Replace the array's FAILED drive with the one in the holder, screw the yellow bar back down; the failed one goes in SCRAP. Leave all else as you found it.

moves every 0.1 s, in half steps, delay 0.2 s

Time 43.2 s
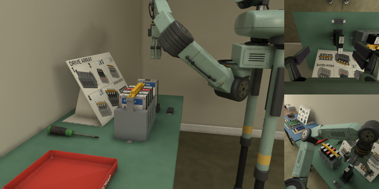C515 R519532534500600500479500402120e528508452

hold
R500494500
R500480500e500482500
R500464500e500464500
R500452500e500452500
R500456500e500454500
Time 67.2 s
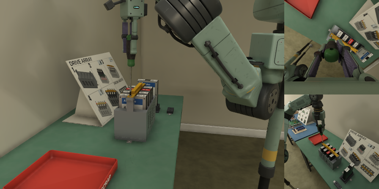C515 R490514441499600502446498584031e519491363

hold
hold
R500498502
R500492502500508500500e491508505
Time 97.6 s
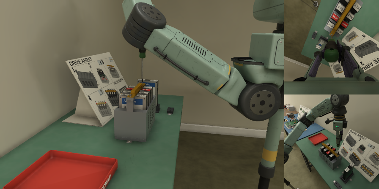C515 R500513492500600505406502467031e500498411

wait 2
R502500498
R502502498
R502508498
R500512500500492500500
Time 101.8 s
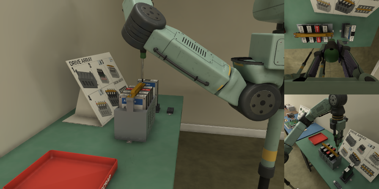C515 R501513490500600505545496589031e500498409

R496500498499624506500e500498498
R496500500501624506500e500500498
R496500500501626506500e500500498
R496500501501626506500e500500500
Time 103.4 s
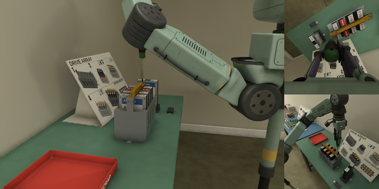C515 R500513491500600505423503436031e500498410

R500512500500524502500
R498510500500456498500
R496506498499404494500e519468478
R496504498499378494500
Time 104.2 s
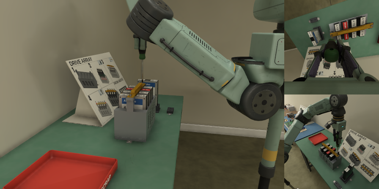C515 R500514490500600506487506401030e503493406

R501504494499372492500e498502498
R503504494499374492500e498502498
R502504496499374492500e498502500
R502504498497374492500e500500502
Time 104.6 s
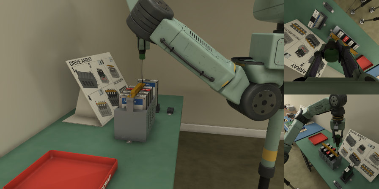C515 R500514490499600506569505428030e503493405

R502504498497370492500e500502502
R504504499499370492500e500502500
R504504499499372492500e498502500
R504504500499372492500e498502502
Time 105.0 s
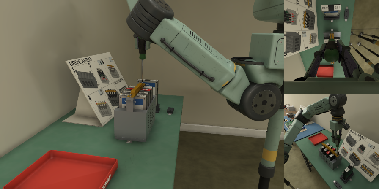C515 R500514489499600506600500509030e503492405

R502504502499372492500e498502502
R502504502499374492500e500502504
R502504502499374492500e498504502
R502504502499372492500e498502504
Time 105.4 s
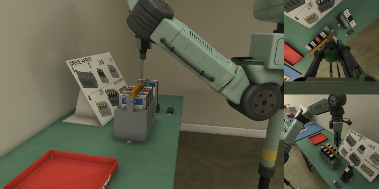C515 R501514490500600505564496576030e503492405

R501504504499372492500e498502504
R500504504499370492500e500502504
R500504504499382494500e500502504
R500504502499422496500
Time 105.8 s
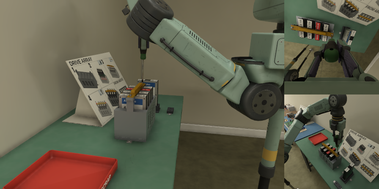C515 R501514490500600505480495598030e503492406

R500504500498466498500
hold
R498504500
hold
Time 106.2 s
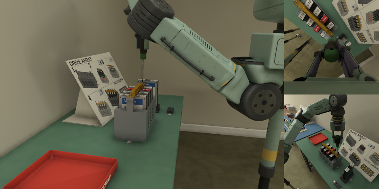C515 R501514491500600506448495585030e504492406

R500498500e495506505
R500492498500508500500e493510509
R500490498500550502500
R500494498499596506500
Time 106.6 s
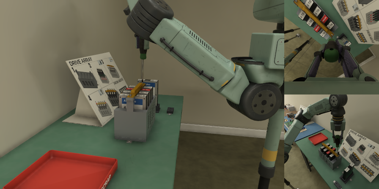C515 R501513490500600505452495587030e503493406

R500498496499622508500
R500500496499626506500e489518507
R499500496499626506500e498504498
R499500496501626506500e501498494
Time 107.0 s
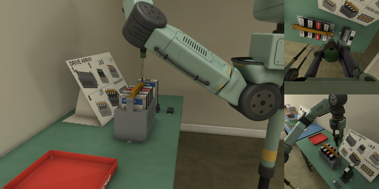C515 R501513490500600505522495597030e500498409

R496500498501628506500e499502494
R496500498501628506500e500500496
R496500500501624508500e500498498
R496500500501628508500e500498498
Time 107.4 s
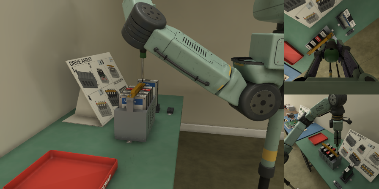C515 R501513489500600505590498544030e500498409

R496498500499626506500e500498502
R496500501499626506500e502500502
R498500504501626506500e502500502
R498500504501626508500e502498502
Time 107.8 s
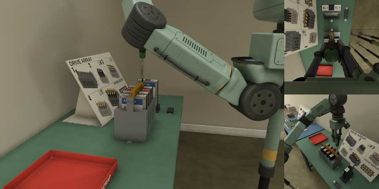C515 R500513489500600505585503447030e500498409

R498498504501624508500e500498504
R500498504499628506500e500500504
R500500504499628506500e500500504
R500500504499626506500e501500504
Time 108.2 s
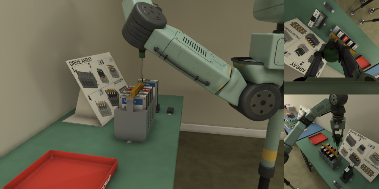C515 R499513490500600505523505403030e500498409

R501500504501626508500e502500502
R504500502501628508500e502498502
R504500502501628506500e500498502
R504500500499618506500e500500502
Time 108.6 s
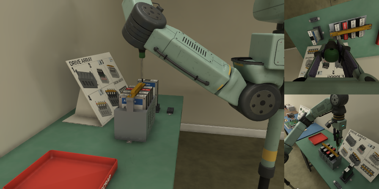C515 R500513491500600505438504421030e500498410

R502506500500578504500
R502512500500526502500
R498510500500456498500e508486487
R496506498499404494500e521466480
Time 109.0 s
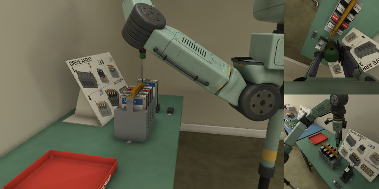C515 R500514491500600506407502462030e499499410

R496506498497380492500
R496504498497376494500e515478490
R499504496497372494500e505492495
R499504496497370492500e500500496
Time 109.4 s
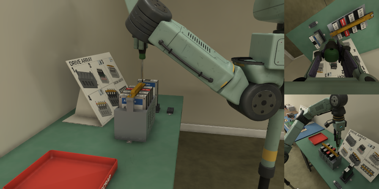C515 R500514491500600506465505407030e503493406

R499504494499370492500e500500496
R501504494499370492500e500502498
R500504496497374492500e498502500
R502504496497374492500e500500500
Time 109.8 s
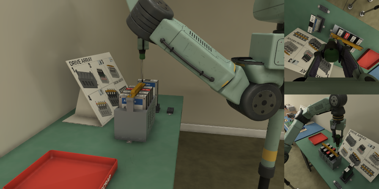C515 R500514490499600506552506415030e503493405

R502504496497372492500e500500500
R504504497499374492500e498502500
R502504498499372492500e498502502
R504504500497370492500e500502502
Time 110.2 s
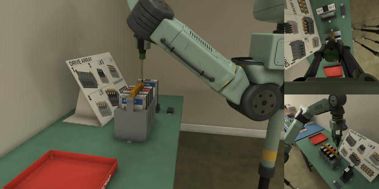C515 R500514489499600506597502475030e503493404

R504504500497372492500e500500504
R504504500499374492500e498502502
R502504500499372492500e498502502
R502504502499374492500e500502504
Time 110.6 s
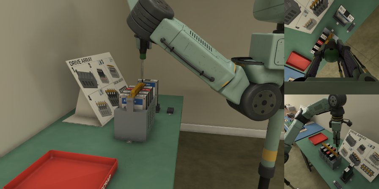C515 R501514489499600506572497569030e503492405

R501504504499372492500e500502504
R501504504499372492500e500502504
R500504504499370492500e498502504
R500504502499380492500e498504504
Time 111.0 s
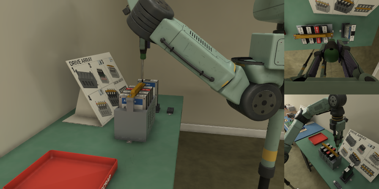C515 R501514490500600505491495599030e504492405

R498504502499422496500
R500504500498468498500
hold
R500504500
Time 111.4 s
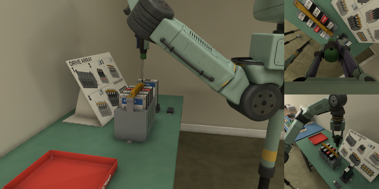C515 R501514491500600505448495586030e504492406

hold
R498498500e495506505
R500492498500508500500e493508507
R500490498500548502500e486518514
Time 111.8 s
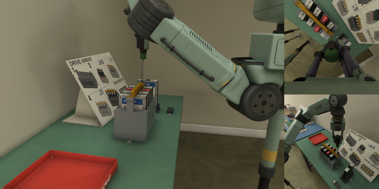C515 R501514491500600505448495585030e503492406

R500494498499594506500e479532520
R500500496499622506500e480530516
R500502496499626506500e489516505
R499498496499628506500e498504498
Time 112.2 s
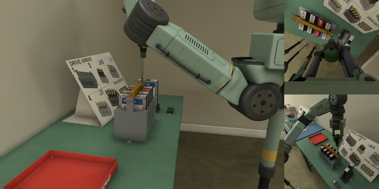C515 R501513490500600505500495600030e500498409

R498498498501626508500e500500496
R496500498501626506500e500500496
R496500498501626506500e500500496
R496500498499626506500e500500498
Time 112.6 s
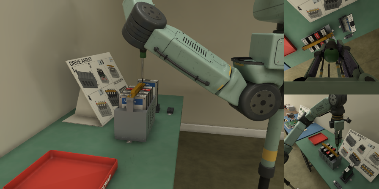C515 R501513489500600505585497552030e500498409

R496500500501624508500e500498500
R496500501501626508500e500500500
R496500501501626506500e500500502
R498498504499628506500e501498504
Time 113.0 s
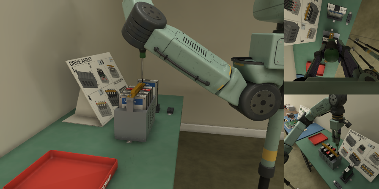C515 R500513489499600505598502479030e500498408

R500498504499628506500e501498504
R500500504499624506500e501498504
R498500502501624506500e500500502
R500500504501626506500e500500502
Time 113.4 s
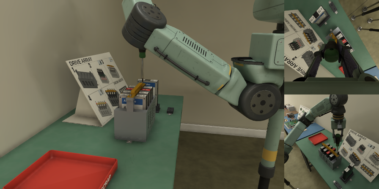C515 R500513490500600505534504406030e500498409

R501500504501626508500e500500502
R501500504501628508500e501498504
R502498502499628506500e501500504
R504498502499628506500e501500504
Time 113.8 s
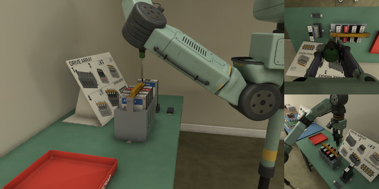C515 R500513491500600505458505409030e500498410

R504500502499618506500e500500502
R504508500501576504500
R500512500500524502500
R498510500500456498500e508486485
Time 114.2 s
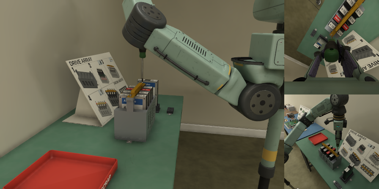C515 R500513491500600505406502466031e499498410

R496506498499406494500e521466480
R496504498499380494500
R496504498497374494500e515480490
R499504496497370492500e504494497
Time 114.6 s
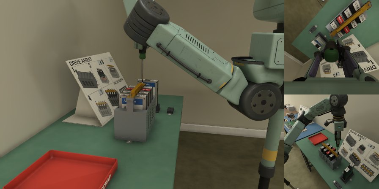C515 R500514491500600506436505423030e502494406

R499504496497372492500e500502498
R499504496499374492500e500500498
R500504496497374492500e500502498
R502504496497374492500e498502500
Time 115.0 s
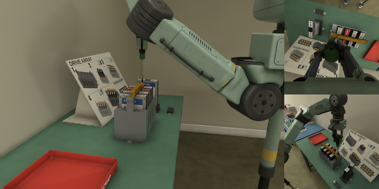C515 R500514490500600506521506402030e503493405

R502504496497372492500e498502498
R502504496499374492500e498502498
R502504496499374492500e498502500
R502504498499370492500e498502500
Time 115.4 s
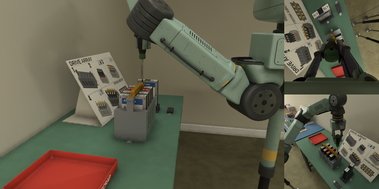C515 R500514490499600506589503455030e503492405

R502504498499372492500e500502502
R504504500499374492500e500502502
R504504500499372492500e500502502
R502504502499372492500e498502504
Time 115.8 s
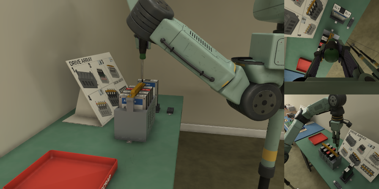C515 R501514489499600506586498551030e504492405

R502504502499372492500e498502504
R502504502499374492500e498502504
R502504502499372492500e500502504
R500504504499374492500e500502504
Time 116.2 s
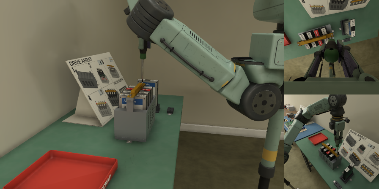C515 R501514490499600505524495597030e503492405

R498504504499378492500e497502506
R498504502499420496500
hold
R500504500498494500500
